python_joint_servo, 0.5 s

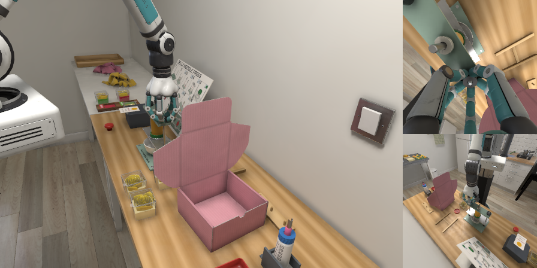R joints -6 32 114 0 34 109, 536 49 200, 0 0 -100, -23 -97 0, 23, tips 0 -19 146, 16 -12 145, 14 14 145, -10 17 145, -20 -1 145. Torso joints 822. Base. Camera 1 -688 606, 62 63 -46, 72 -69 3
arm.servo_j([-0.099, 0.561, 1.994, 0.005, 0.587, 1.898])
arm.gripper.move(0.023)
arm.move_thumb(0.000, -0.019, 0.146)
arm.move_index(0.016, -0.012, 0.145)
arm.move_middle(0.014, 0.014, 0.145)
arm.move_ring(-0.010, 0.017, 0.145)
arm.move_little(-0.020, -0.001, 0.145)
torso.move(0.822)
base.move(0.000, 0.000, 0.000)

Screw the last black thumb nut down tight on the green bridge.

arm.servo_j([-0.097, 0.561, 1.991, 0.009, 0.592, 2.503])
arm.gripper.move(0.008)
arm.move_thumb(0.000, -0.011, 0.141)
arm.move_index(0.012, 0.002, 0.141)
arm.move_middle(0.001, 0.012, 0.140)
arm.move_ring(-0.011, 0.003, 0.139)
arm.move_little(-0.006, -0.007, 0.140)
